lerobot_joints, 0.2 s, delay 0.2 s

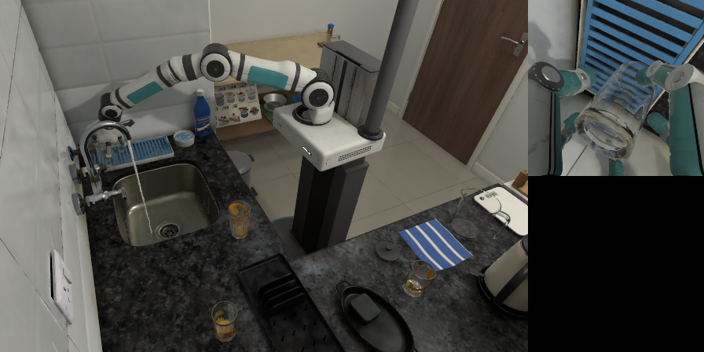R joints 26 69 50 -20 40 -64, 766 -405 930, 24 -36 -90, 64 75 -13, 77, tips 0 -47 147, 45 -15 147, 28 38 147, -27 37 146, -45 -15 146. Torso joints 763. Base. Camera 797 886 1804, -39 -64 -66, -87 49 5
{"j1.pos": 26.0, "j2.pos": 68.8, "j3.pos": 50.4, "j4.pos": -20.2, "j5.pos": 39.7, "j6.pos": -63.9, "grip.pos": 49, "thumb_x.pos": 0.0, "thumb_y.pos": -47.0, "thumb_z.pos": 146.5, "index_x.pos": 44.8, "index_y.pos": -14.7, "index_z.pos": 146.7, "middle_x.pos": 27.9, "middle_y.pos": 38.2, "middle_z.pos": 146.7, "ring_x.pos": -27.0, "ring_y.pos": 37.2, "ring_z.pos": 146.3, "little_x.pos": -44.6, "little_y.pos": -14.5, "little_z.pos": 146.5, "t1.pos": 763.2, "forward.pos": 0.0, "left.pos": 0.0, "turn_left.pos": 0.0}

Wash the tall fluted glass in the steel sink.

{"j1.pos": 25.9, "j2.pos": 61.4, "j3.pos": 54.7, "j4.pos": -17.6, "j5.pos": 43.5, "j6.pos": -65.2, "grip.pos": 57, "thumb_x.pos": 0.0, "thumb_y.pos": -55.0, "thumb_z.pos": 146.5, "index_x.pos": 51.8, "index_y.pos": -16.6, "index_z.pos": 146.7, "middle_x.pos": 31.9, "middle_y.pos": 44.1, "middle_z.pos": 146.7, "ring_x.pos": -32.1, "ring_y.pos": 44.3, "ring_z.pos": 146.3, "little_x.pos": -52.6, "little_y.pos": -16.5, "little_z.pos": 146.5, "t1.pos": 763.3, "forward.pos": 0.0, "left.pos": 0.0, "turn_left.pos": 0.0}
